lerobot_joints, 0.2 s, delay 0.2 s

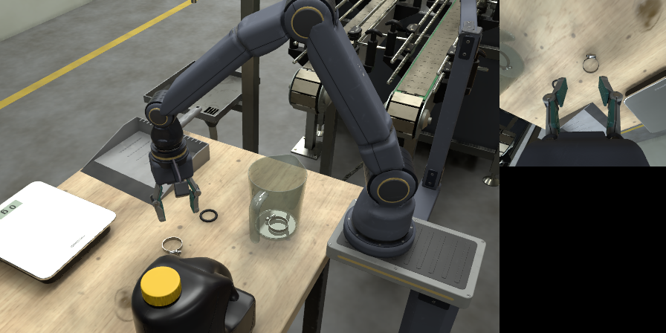R joints -24 24 -4 109 3 48 58, 475 138 102, -2 0 -100, 64 76 -2, 55. Camera -18 732 782, 39 -70 -60, -88 -48 0
{"j1.pos": -24.0, "j2.pos": 24.3, "j3.pos": -4.3, "j4.pos": 108.7, "j5.pos": 2.6, "j6.pos": 48.3, "j7.pos": 58.4, "grip.pos": 57}

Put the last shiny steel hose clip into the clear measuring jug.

{"j1.pos": -25.8, "j2.pos": 31.3, "j3.pos": -5.5, "j4.pos": 107.2, "j5.pos": 4.6, "j6.pos": 42.0, "j7.pos": 57.8, "grip.pos": 57}
